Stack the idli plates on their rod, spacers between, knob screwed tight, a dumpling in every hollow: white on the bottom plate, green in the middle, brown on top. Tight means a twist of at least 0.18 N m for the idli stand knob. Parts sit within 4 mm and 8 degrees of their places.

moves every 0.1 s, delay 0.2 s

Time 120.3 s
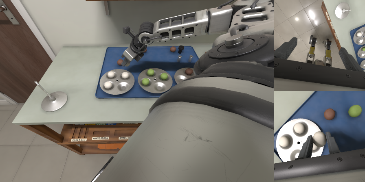C553 R484601372454585528551499586033e575532337 L402516276500600500563500578110e417474206 E449552

R495507460499483500500
R496508467500484500500
R497508478500487500500
R498507488500491500500
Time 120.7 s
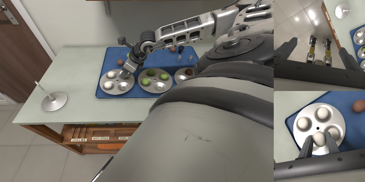C552 R482603353449585515527500596033e577531336 L402516276500600500563500578110e417474206 E449552

R499505495
R500502498499499500500
hold
hold
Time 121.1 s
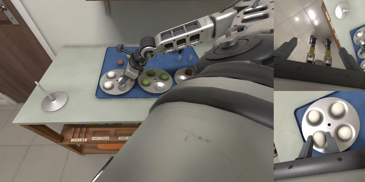C553 R481606346448585508514499599033e576532336 L402516276500600500563500578110e417474206 E449552

hold
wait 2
R500499501
hold
hold
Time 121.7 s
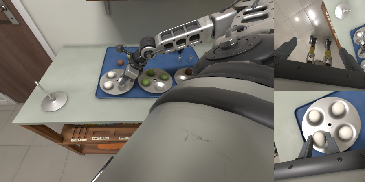C553 R481606346448585507513500599033e576532336 L402516276500600500563500578110e417474206 E449552

hold
R500509500
R500517499500499500500
R501518499
R501513500
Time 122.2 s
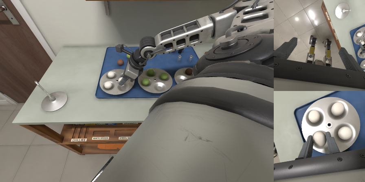C552 R481607347448585507513500599033e576532336 L402516276500600500563500578110e417474206 E449552

R500509500
R500506500500500500519
hold
hold
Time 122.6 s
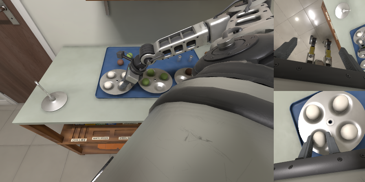C553 R481613346448585507513500599033e574534337 L402516276500600500563500578110e417474206 E449552

R500500500
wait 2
R503490503
R507480508500501500500
R513478516501507501500
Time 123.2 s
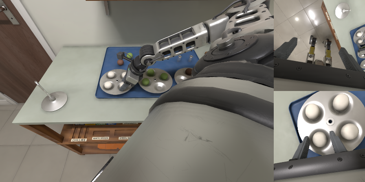C553 R481614346448585507513500599052e574535337 L402516276500600500563500578110e417474206 E449552

R518482522501514501500
R521487525500518501500
R522491526500519501500
R522494527500519501500
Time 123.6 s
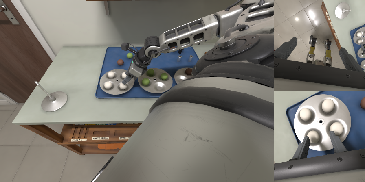C553 R487606353448584513523499597052e579528334 L402516276500600500563500578110e417474206 E449552

R523495527500519501500e511495491
R523496527501519501500e510497491
R523496527501519501500e505496494
R524499527501519500500
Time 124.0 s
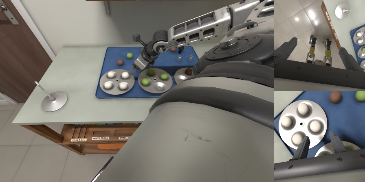C553 R496603364452584527549500587052e584524330 L402516276500600500563500578110e417474206 E449552

R523498527501519501500
R524498527501519501500
R524499526501519500500
R524499526501519500500
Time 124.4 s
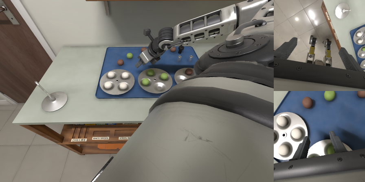C553 R506602376461582541572500570052e586523327 L402516276500600500563500578110e417474206 E449552

R524500525501519500500
R524500525501519501500
R523500525501519501500
R524500525501519500500
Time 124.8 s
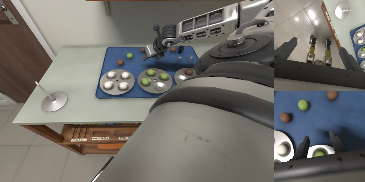C553 R517602387474582551589500546052e587523327 L402516276500600500563500578110e417474206 E449552

R524500525501519500500
R524500524501519500500
R523501523502519500500
R523501523502519499500
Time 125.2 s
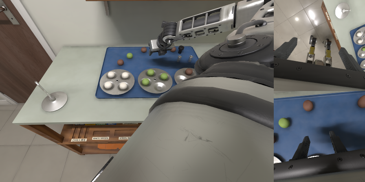C553 R527602398489581558598500519052e585524328 L402516276500600500563500578110e417474206 E449552

R523501522501519499500
R523501522501519500500
R523501522501519500500
R522501521501519500500
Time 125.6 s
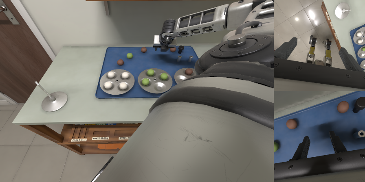C553 R537602408506580560600499491052e582527331 L402516276500600500563500578110e417474206 E449552

R521502520501519499500
R521503519501519499500
R521503518501519499500
R520503517501519499500
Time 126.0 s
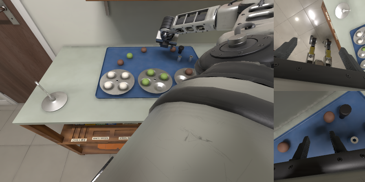C553 R547603417523579557593500463052e577531336 L402516276500600500563500578110e417474206 E449552

R519503517501519499500
R518504515501519499500
R516505514502519499500
R514506512502518499500
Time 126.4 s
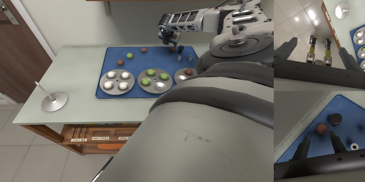C553 R556604425539578548578499438052e569536340 L402516276500600500563500578110e417474206 E449552

R512507509501517499500
R508506505500514499500
R504505502500509499500
R502502500501505500500
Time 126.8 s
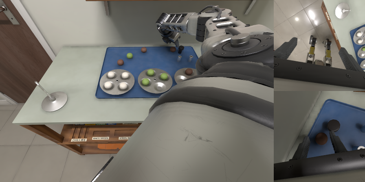C553 R562607430552577537558500419052e556543345 L402516276500600500563500578110e417474206 E449552

hold
hold
hold
R500509500500500499497
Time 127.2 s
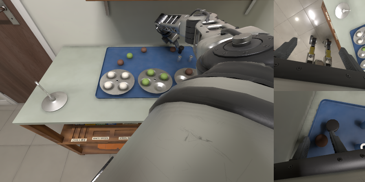C553 R563608431555577532551500414052e551545346 L402516276500600500563500578110e417474206 E449552

R500518501
R500519501500499500497
R500514500
R500508500500500500497
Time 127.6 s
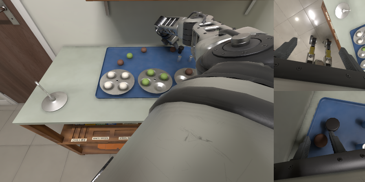C552 R563612431556576532551500414049e548547346 L402516276500600500563500578110e417474206 E449552

R500504500
R500502500
R500501500
hold
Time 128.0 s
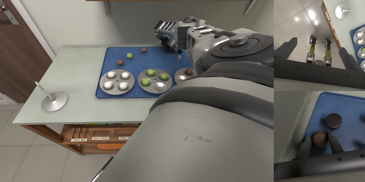C553 R563616431556576533551500414043e545550346 L402516276500600500563500578110e417474206 E449552

R500500500500500500497
hold
R500500500500500500497
R500500500
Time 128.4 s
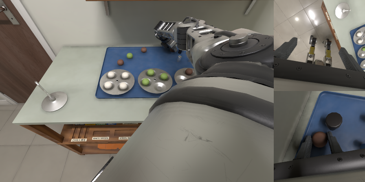C553 R563616431556576533551500414040e545550346 L402516276500600500563500578110e417474206 E449552

hold
R500500500500500500497
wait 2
R500489498500500500497
R500479494e527480498
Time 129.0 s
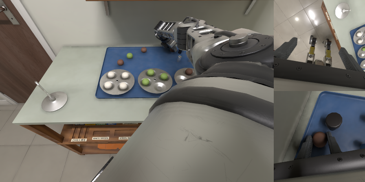C553 R563616431556576533551500414037e545550346 L402516276500600500563500578110e417474206 E449552

R500475485
R500478475
R500480468500500500497
R500484459
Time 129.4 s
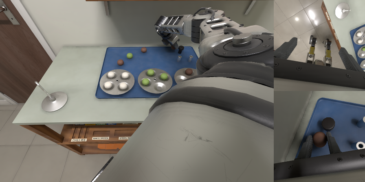C553 R563608426556576533551500414035e555543345 L402516276500600500563500578110e417474206 E449552

R499489451
R499493447
R499496446
R499499446
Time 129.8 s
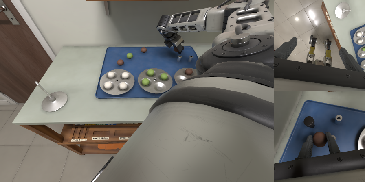C553 R562602408556576534551500414034e572534339 L402516276500600500563500578110e417474206 E449552

R499501447
R499502447
R499503447499501500497
R499505449e511492488
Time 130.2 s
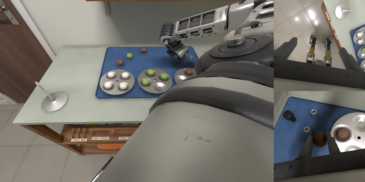C553 R562601384556576534551500414034e583526331 L402516276500600500563500578110e417474206 E449552

R499508455e509496491
R499511467
R499510479
R499507490
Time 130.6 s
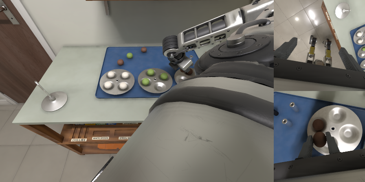C553 R562604364556576533551500414033e588522326 L402516276500600500563500578110e417474206 E449552

hold
hold
R500508500500500501500
R500516501500499501500
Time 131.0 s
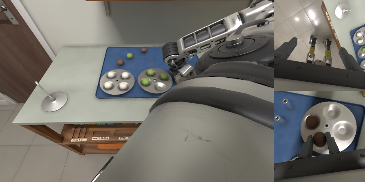C553 R562606360556576533551500414033e588522326 L402516276500600500563500578110e417474206 E449552

R501518501
R500514500
R500509500
R500506500500500500519
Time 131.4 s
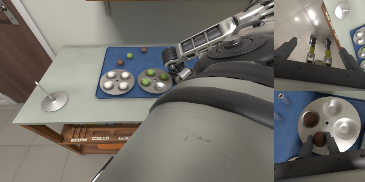C553 R562612360555577533552500414033e586524328 L402516276500600500563500578110e417474206 E449552

hold
hold
hold
hold
